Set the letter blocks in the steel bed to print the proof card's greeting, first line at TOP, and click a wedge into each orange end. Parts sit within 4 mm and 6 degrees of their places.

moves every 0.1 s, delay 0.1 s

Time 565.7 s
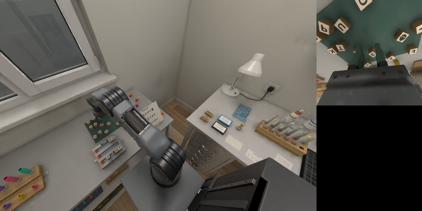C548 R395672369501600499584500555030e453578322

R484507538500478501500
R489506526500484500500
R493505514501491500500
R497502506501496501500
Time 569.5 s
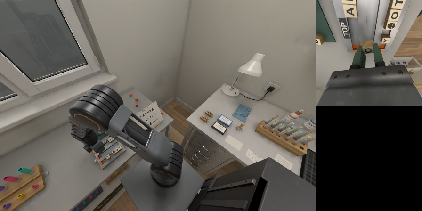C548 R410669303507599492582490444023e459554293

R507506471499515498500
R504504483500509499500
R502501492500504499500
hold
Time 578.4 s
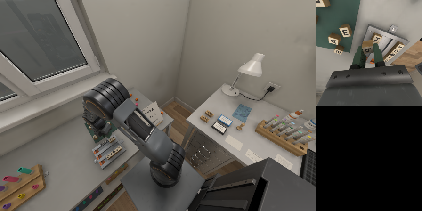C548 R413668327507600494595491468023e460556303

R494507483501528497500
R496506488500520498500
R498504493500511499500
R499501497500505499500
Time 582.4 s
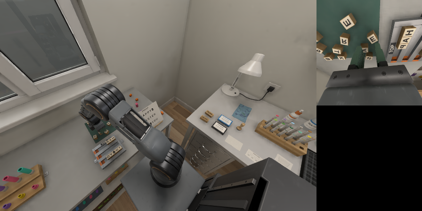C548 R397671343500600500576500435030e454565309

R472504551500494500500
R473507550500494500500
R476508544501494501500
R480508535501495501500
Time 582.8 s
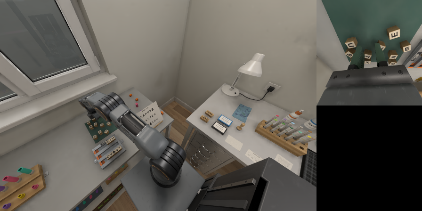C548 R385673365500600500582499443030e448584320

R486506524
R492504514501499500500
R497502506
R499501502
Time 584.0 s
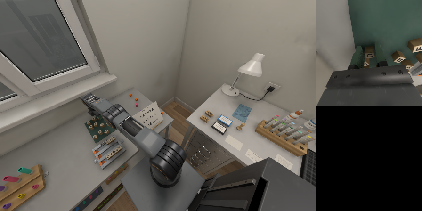C548 R380680374500600500584500446030e445608326

hold
hold
hold
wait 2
R500492500
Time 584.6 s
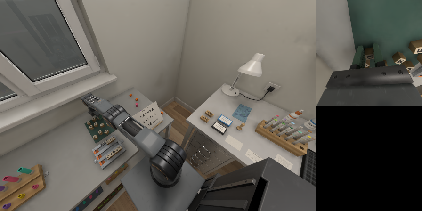C548 R380681375500600500584500446023e445609326

R500485500
R501480499
R501478499500499500500
R502480495500495500500
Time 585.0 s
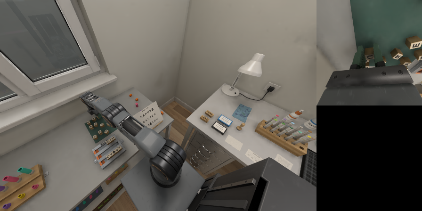C548 R380675374500600500584500446023e446604325

R505486488499489500500
R508491479499480499500
R512495471499471499500
R515498464499464499500
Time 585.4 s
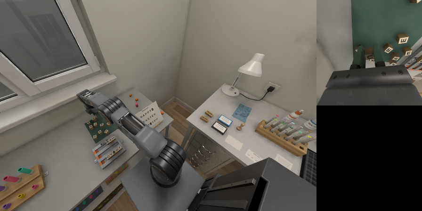C548 R382669369501600499593499462023e447591323

R516499460498460499500
R517500458497459499500
R518500458497458500500
R518500458497458500500
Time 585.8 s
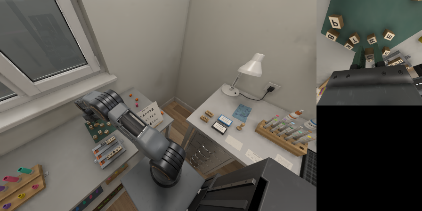C548 R389668352502600498598498521023e450575315

R517500458497458499500
R517500458497458499500
R517500458497458500500
R517500459496458501500
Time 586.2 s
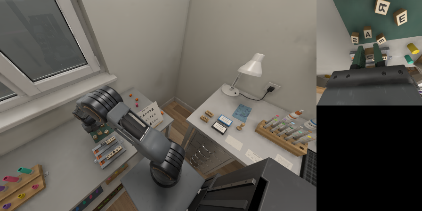C548 R397668333505600496565500576023e453564306

R517500459496458501500
R517500459496459501500
R517501458496459501500
R517503459496458501500
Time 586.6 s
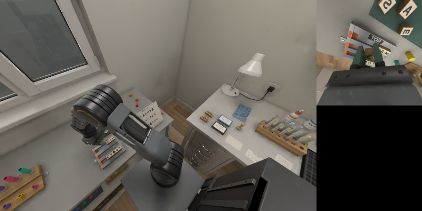C548 R404668315506600494506505600023e457557297

R517505460496459501500
R514507465496465501500
R511507472496472501500
R508505481497480501500
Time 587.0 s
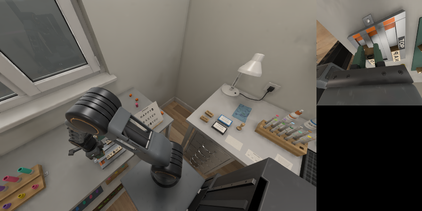C548 R412670297509599493448510585023e458553290

R505503488498488501500
R502501495499495500500
hold
R500500500500500500500
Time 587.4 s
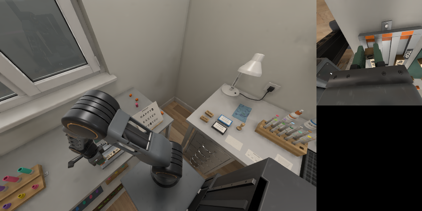C548 R414672291509599492431512572023e458553287

hold
R500501500
R501505502
R501510503499501501500
R502511502
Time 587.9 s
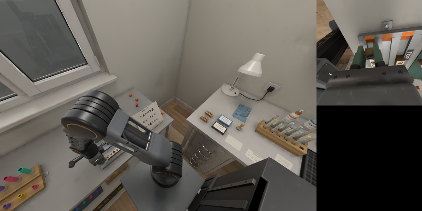C548 R414673292509599492431512572023e458553287

R501508501
R500505501
R499504501
R499503501501500501500
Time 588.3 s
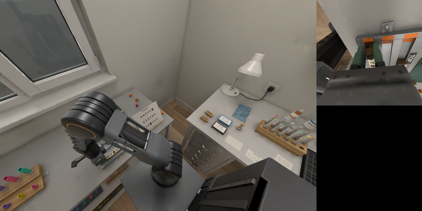C548 R415677292508599491432512572023e456555288

R499502501502500501500
R500503501503500503500
R501504501505500505500
R501504500505500505500
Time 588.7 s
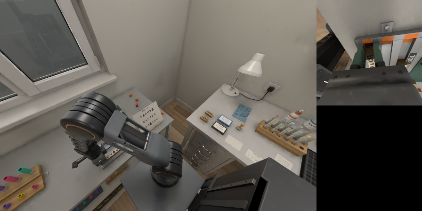C548 R415678293505600495431507572023e455556288

R500504500504500504500
R500503500503500502500
hold
hold
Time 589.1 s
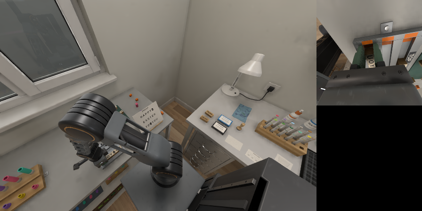C548 R415679292500600500431500573023e456555286

R500500500500500500510
R500500500500500500507
hold
hold
hold
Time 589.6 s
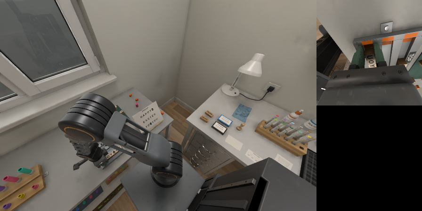C548 R415679292500600500431500573030e456555286

hold
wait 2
R501493500
R501485500
R500483500
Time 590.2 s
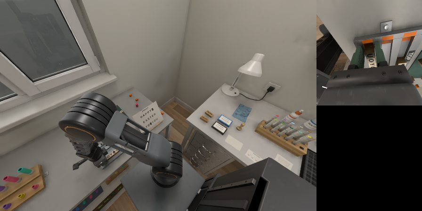C548 R415677292500600500431500573030e457554286

R499485501
R496489506500502500500
R493493514500505501500
R486497525500508501500
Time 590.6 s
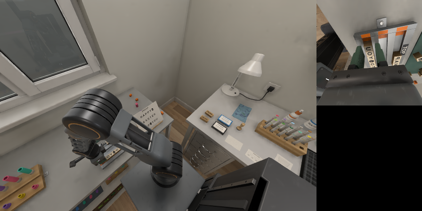C548 R414671294500600500433500574030e461551286

R481499534500511500500
R477500542500515501500
R474500547500517501500
R472500549500517501500
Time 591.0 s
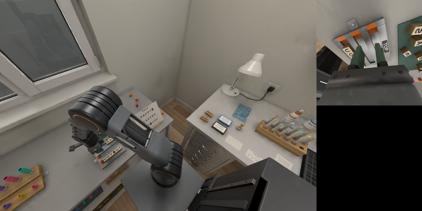C548 R405671310499600500448499586030e458554293

R472500549500517501500
R473500549500517501500
R473500549500517501500
R472501549500517502500
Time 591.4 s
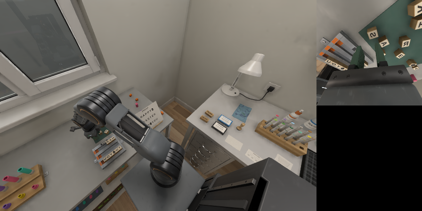C548 R392671332498600500473499596030e452564304

R472502549501516502500
R472504549500516501500
R473506547500517501500
R476508541500515501500
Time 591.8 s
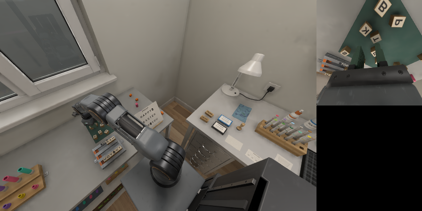C548 R380672354496600500498500600030e447579314

R481508534500511501500
R486506523500508501500
R492504513501505501500
R496501506501502501500
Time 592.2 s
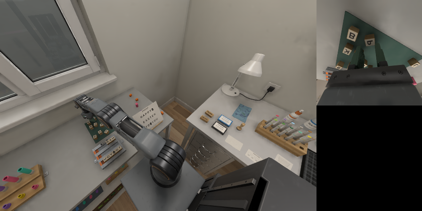C548 R373675367496600501514500599030e443601321

hold
hold
hold
R499504499
R499509498
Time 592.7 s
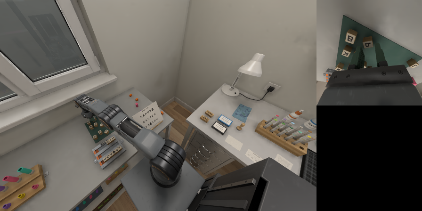C548 R372675368495600501515500599030e443605322

R499511499
R500510500500499500489
R500507500
R500503500
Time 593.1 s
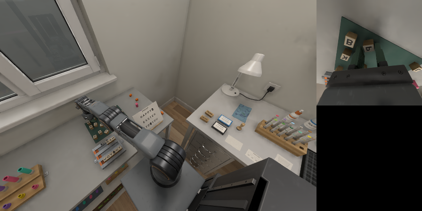C548 R372680368495600501515500599030e443608322

hold
hold
hold
hold
R500493500
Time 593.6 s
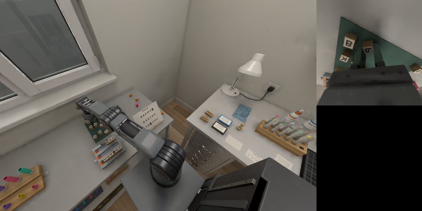C548 R372680368495600501515500599023e443608322

R500485500
R500479500
R501478499500501500500
R503480495499506500500
